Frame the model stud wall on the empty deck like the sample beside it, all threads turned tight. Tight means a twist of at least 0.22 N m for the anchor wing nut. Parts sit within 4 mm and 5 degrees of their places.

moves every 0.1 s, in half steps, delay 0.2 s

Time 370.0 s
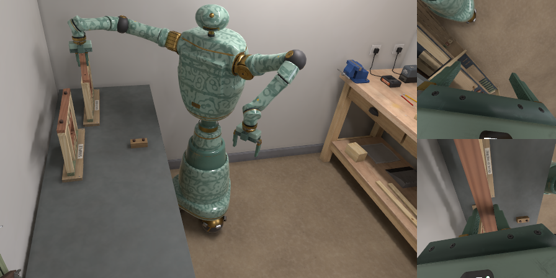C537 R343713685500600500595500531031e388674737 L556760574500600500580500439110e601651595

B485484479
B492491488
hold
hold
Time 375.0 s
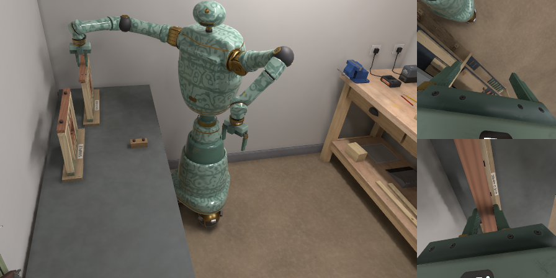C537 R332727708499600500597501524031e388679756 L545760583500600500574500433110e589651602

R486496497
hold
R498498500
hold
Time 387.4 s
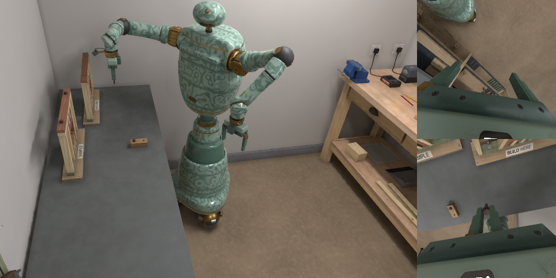C537 R382726677500600499476501597015e387680750 L544760583500600500574500433110e589651602

R425458588
R425460590
R423462590
R420466591
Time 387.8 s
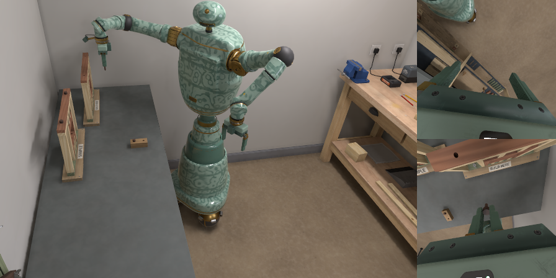C537 R367716696500600500476500597015e389679763 L544760583500600500574500433110e589651602

R420474591
R420482593
R420490593
R422500592
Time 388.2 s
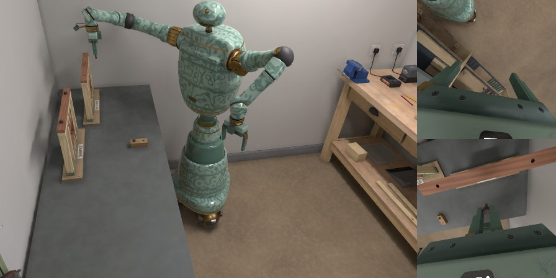C537 R350709715500600499476501597015e391679769 L544760583500600500574500433110e589651602

R432510581e500498498
R445516567
R463520544
R479526525
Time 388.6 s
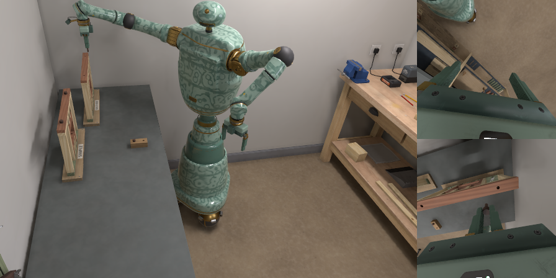C537 R334709733501600499477501597015e392679770 L544760583500600500574500433110e589651602

R492520511
R497512504
R500506500
R500506500
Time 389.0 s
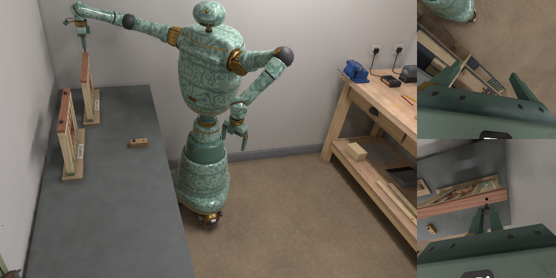C537 R329714740500600500476500597015e391681770 L544760583500600500574500433110e589651602

R500506500
R502506502
hold
R500502500
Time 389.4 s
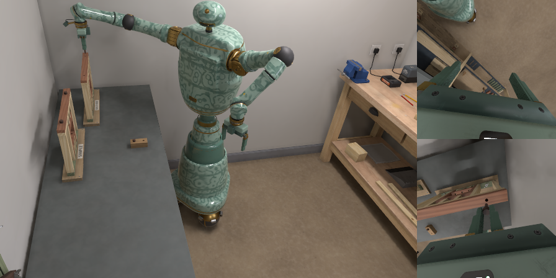C537 R328715740500600500476500597015e391681770 L544760583500600500574500433110e589651602

R500500500
hold
hold
R500502500
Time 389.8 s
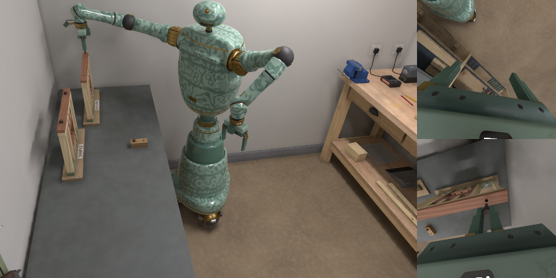C537 R329716740500600500476500597015e391682770 L544760583500600500574500433110e589651602

R496506501
R496508501
R498510502
R498510500
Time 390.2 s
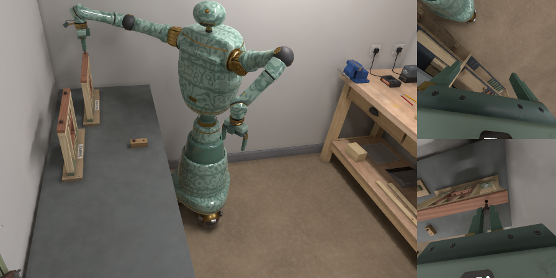C537 R328717740500600500477500597015e391682770 L545760583500600500574500433110e589651602

R500510500498500500500
R500510500
R500510500
R500510500
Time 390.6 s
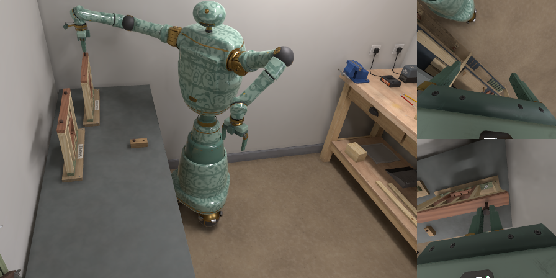C537 R328719740500600499476501597015e391682770 L544760583500600500574500433110e589651602

R502510502
R502508500
R500508500
R500510500
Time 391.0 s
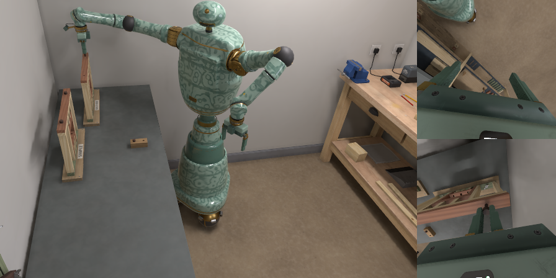C537 R328722740500600499477501597015e391683771 L544760583500600500574500433110e589651602

R500510500
R502510500
R502510500
R500510502
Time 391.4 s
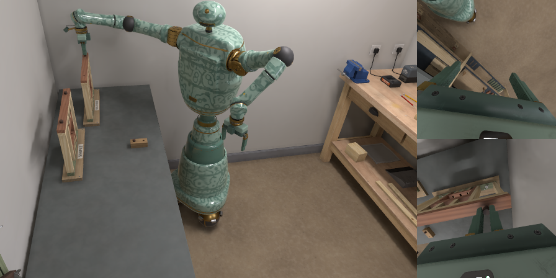C537 R328724740500600499476501597015e392684771 L544760583500600500574500433110e589651602

R500510500
R500510500
hold
R502502500
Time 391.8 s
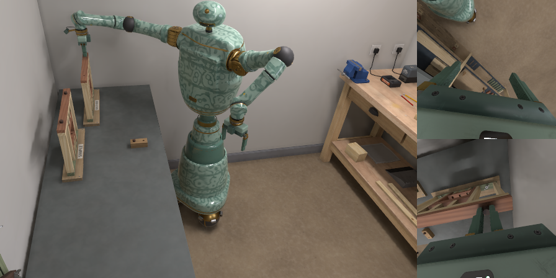C537 R328726740500600499476501597015e392685771 L544760583500600500574500433110e589651602

hold
hold
R500502502500500500513
hold
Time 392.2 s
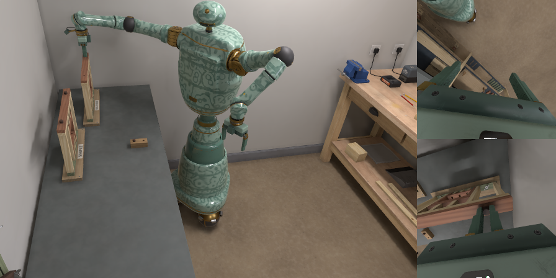C537 R328727740500600499476501597015e392685772 L545760583500600500574500433110e589651602

R500500500
R502492500
R502486500
R502474498
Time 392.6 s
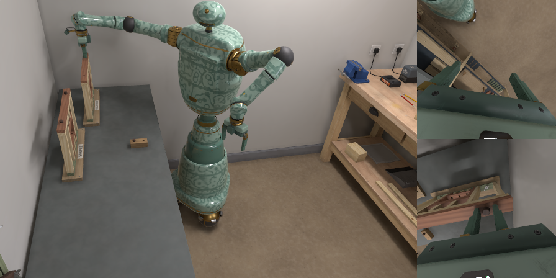C537 R328727740500600499476500597028e392685772 L544760583500600500574500433110e589651602

R503462494500500500512
R518466477
R538482450
R553504430
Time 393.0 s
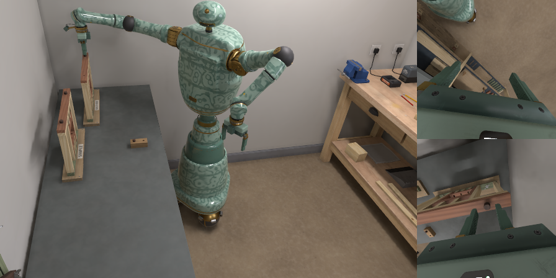C537 R328721739500600499477501597040e392684771 L544760583500600500574500433110e589651602

R562524416
R569536409
R569542409
R569544409500498498500e491500480
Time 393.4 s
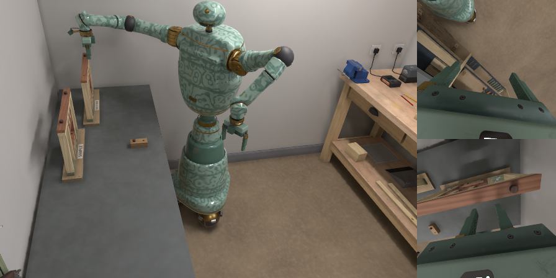C537 R340723723499600500476500597040e392684772 L545760583500600500574500433110e589651602

R570546407498496498500e489502470
R569546409498490500500
R569548409500484500500
R567548409500480500500
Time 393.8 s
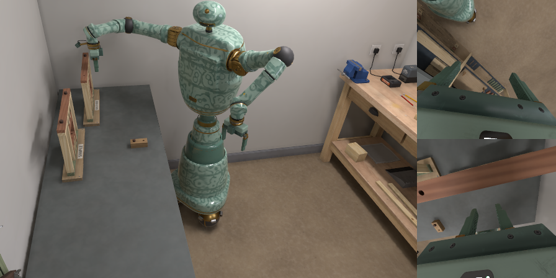C537 R355732703500600500474500597040e390685768 L545760583500600500574500433110e589651602

R567548411498476498500
R567548411498472498500
R567548411498472500500
R567548413498470500500
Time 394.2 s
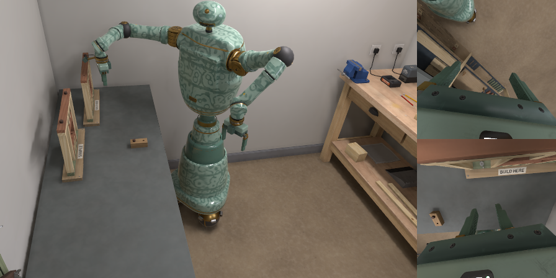C537 R369743684500600500459500591040e387688756 L544760583500600500574500433110e589651602

R567548413500470500500e501520419
R567548413500470500500
R567548411498470500500
R567550413498470500500
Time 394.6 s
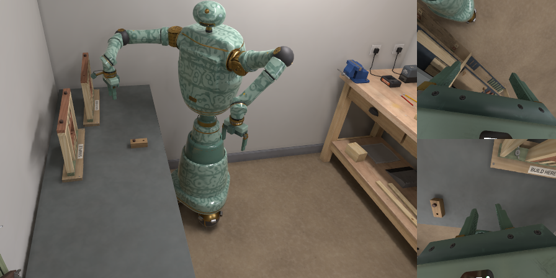C537 R384754664500600500440500580040e386693739 L544760583500600500574500433110e589651602

R567548413498472502500
R565548410498474502500
R565548410498476500500
R564546416500478500500
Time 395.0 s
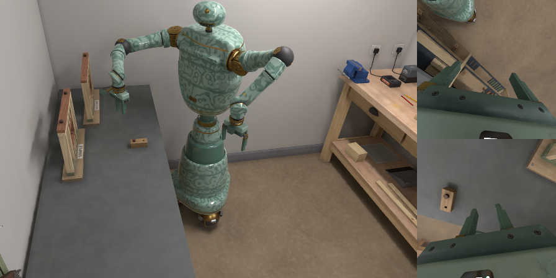C537 R398764645500600500424500565040e390700719 L544760583500600500574500433110e589651602

R559542421500484502500
R549534434498490502500
R536526450
R522518467
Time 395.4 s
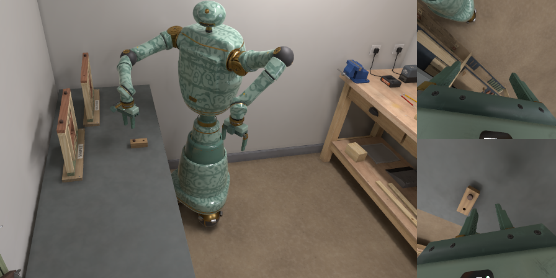C537 R412774627500600501415500553040e401708700 L545760583500600500574500433110e589651602

R511510482
R506504491
R503502494
R503502496
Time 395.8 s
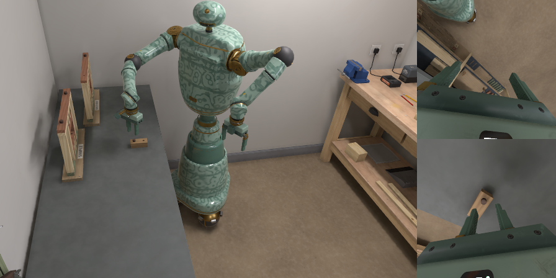C537 R416778620500600500415500552040e408711692 L544760583500600500574500433110e589651602

R503502496
hold
R502500498
hold
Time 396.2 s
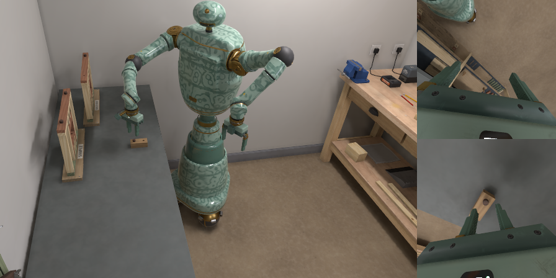C537 R417778619500600500415500552040e409711691 L545760583500600500574500433110e589651602

hold
R500500500
R500510500
R500524500
R500536500
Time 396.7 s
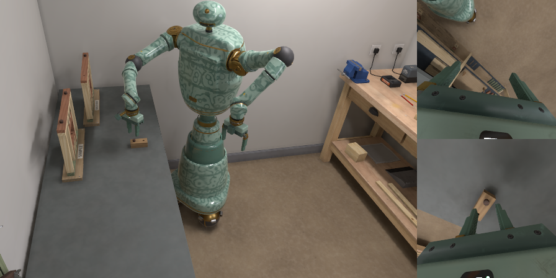C537 R417779619500600500415500553040e409711690 L545760583500600500574500433110e589651602

R502542500
R502536502
R500526502
R500516500e505502495
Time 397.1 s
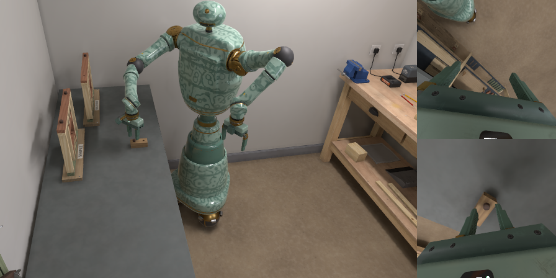C537 R417786619500600500415500553040e412715690 L544760583500600500574500433110e589651602

R500508500
R500502500
hold
R500500502500500500460
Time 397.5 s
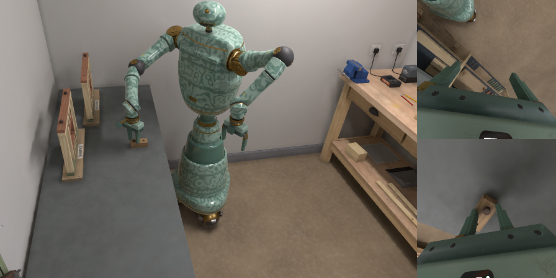C537 R417790619500600500415500553040e413716689 L544760583500600500574500433110e589651602

hold
hold
R500498500
hold
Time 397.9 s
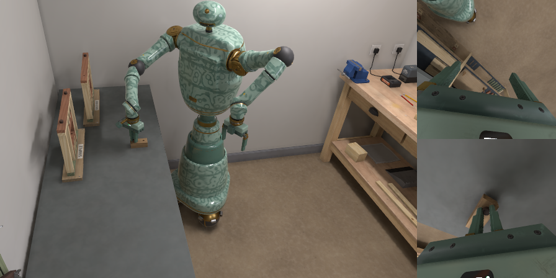C537 R417790619500600500415500553014e413716689 L545760583500600500574500433110e589651602

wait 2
R502492500
R502482500
R500466502
R498454502
R490440508
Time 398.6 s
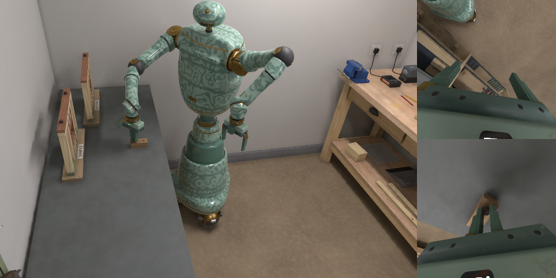C537 R417788619500600500415500552014e413716689 L544760583500600500574500433110e589651602

R479432516
R457428533
R438426550
R428426558
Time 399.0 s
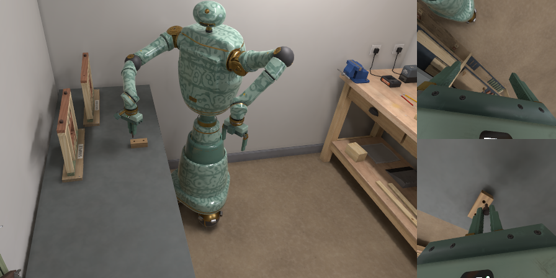C537 R415776620500600499415500552014e407710692 L545760583500600500574500433110e589651602

R426428558
R424430557502498498500e461456558
R424432559e465456557
R424432559
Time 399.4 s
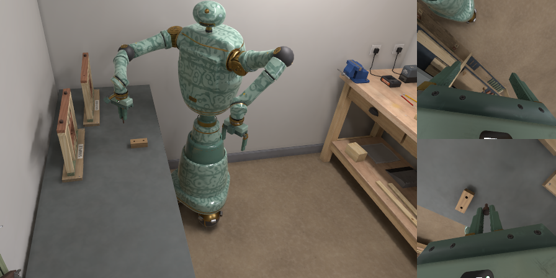C537 R401761632500600499415500552014e396701705 L544760583500600500574500433110e589651602

R424432561
R424432559
R424434559
R424434559
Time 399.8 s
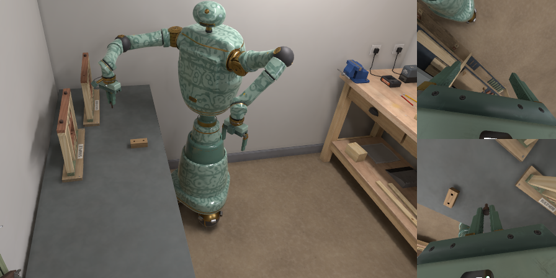C537 R384746645500600500414500552014e390693717 L544760583500600500574500433110e589651602

R424434559
R424434559
R424434559
R426438560
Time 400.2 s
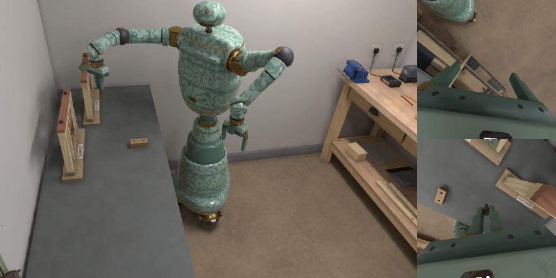C537 R368732657500600500414501552014e387686727 L544760583500600500574500433110e589651602

R428442558
R436452551
R446466541
R464488528
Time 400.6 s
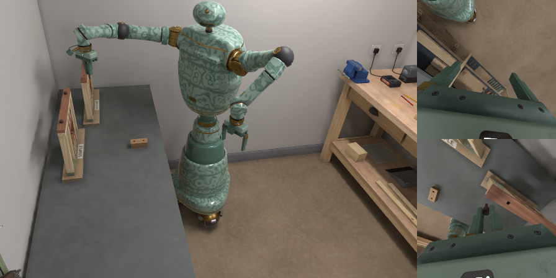C537 R352718670501600500414501552014e387680731 L544760583500600500574500433110e589651602

R481506517
R493512507
R498508502
R500506500
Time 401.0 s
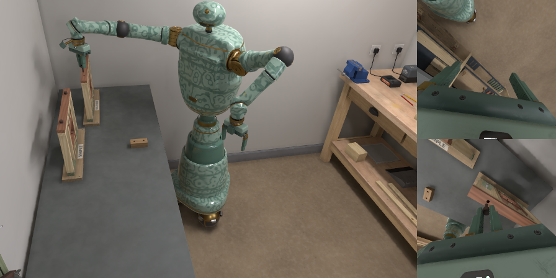C537 R343715677500600500414500552014e387679731 L544760583500600500574500433110e589651602

hold
R502504500
hold
hold
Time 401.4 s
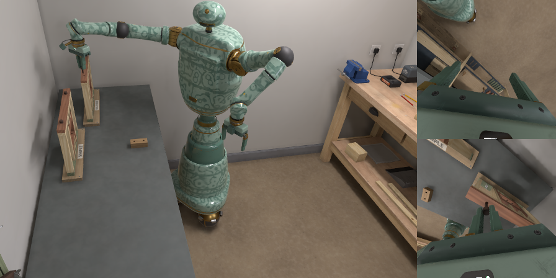C537 R343716677500600500414500552014e387680732 L544760583500600500574500433110e589651602

R500500500
hold
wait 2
R501502504
R503506507
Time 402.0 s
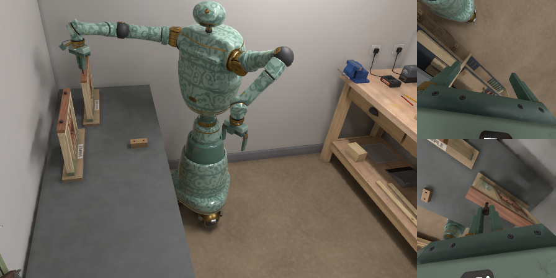C537 R343717677500600500414500552014e387680732 L544760583500600500574500433110e589651602

R501510504
R502510502
R502510502
R502510502e499498506
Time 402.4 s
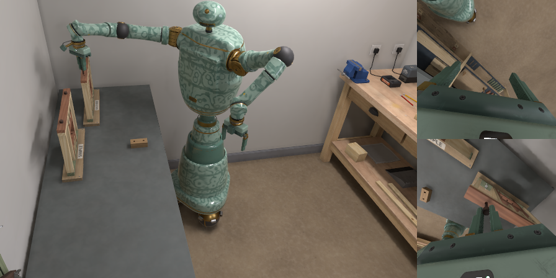C537 R343719678500600500414500552014e387681733 L544760583500600500574500433110e589651602

R500510500
R500508500
R500510500
R500510502
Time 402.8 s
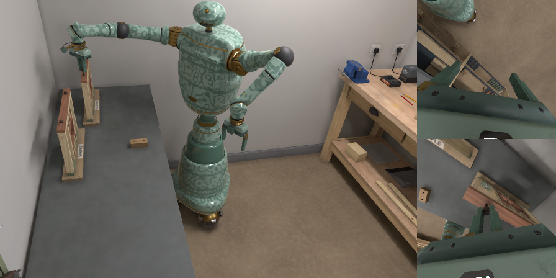C537 R343721678500600500414500552014e386681734 L545760583500600500574500433110e589651602

R500510502
R502510500
R502510500
R500508500
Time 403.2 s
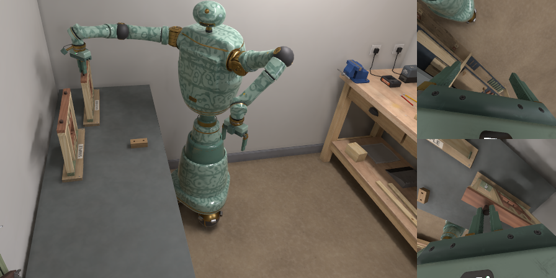C537 R343723678500600500414500552014e386683734 L544760583500600500574500433110e589651602

R500508500
R502510500
R502510500
R500510500
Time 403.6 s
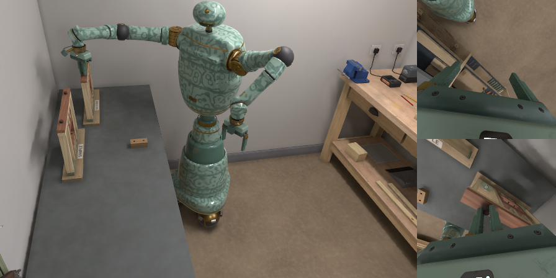C537 R343725678500600500414500552014e386684734 L544760583500600500574500433110e589651602

hold
hold
R500502500500500500514
hold
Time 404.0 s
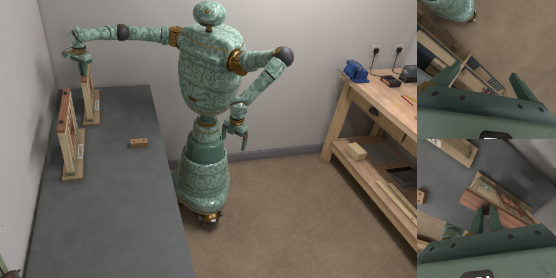C537 R343727678500600500414500552014e386685735 L545760583500600500574500433110e589651602

hold
hold
hold
R502496502
R502488502
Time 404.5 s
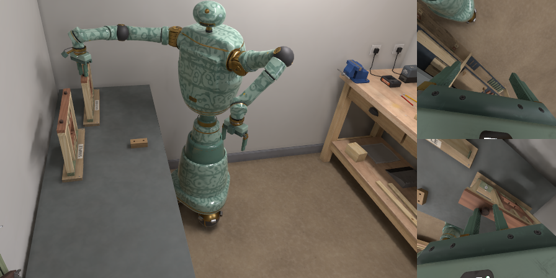C537 R343727678500600500414500552028e386685735 L545760583500600500574500433110e589651602

R504474501
R508460501498500500540
R527456507500500500540
R552456516500500500540
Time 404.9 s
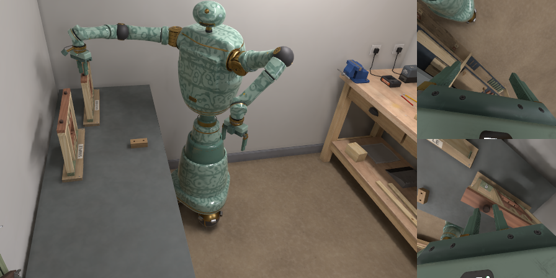C537 R343723678500600500414500552028e386684735 L544760583500600500574500433110e589651602

R577462522
R593470525
R597476526
R591480525
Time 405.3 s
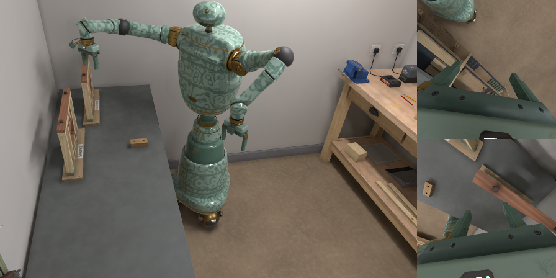C537 R356715681499600499414500552070e386680743 L544760583500600500574500433110e589651602

R580484521
R564488518
R545492512
R529494507
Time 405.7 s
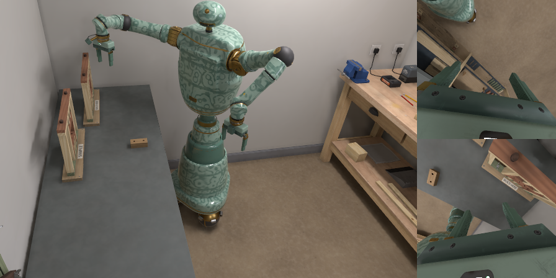C537 R374711686499600499414500551070e388677754 L545760583500600500574500433110e589651602

R516496503
hold
hold
hold
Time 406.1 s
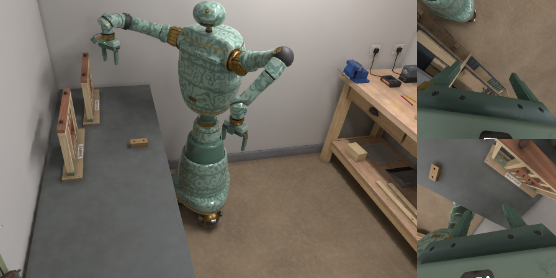C537 R380710687500600500414500552070e388676756 L544760583500600500574500433110e589651602

hold
hold
hold
hold
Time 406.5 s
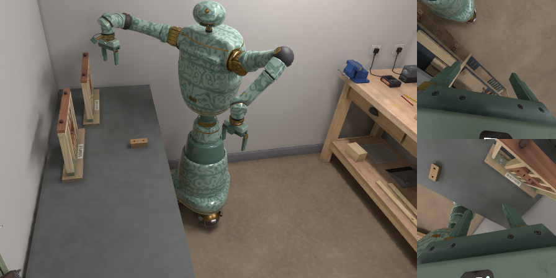C537 R379710687500600500414500552070e388676756 L544760583500600500574500433110e589651602

hold
hold
hold
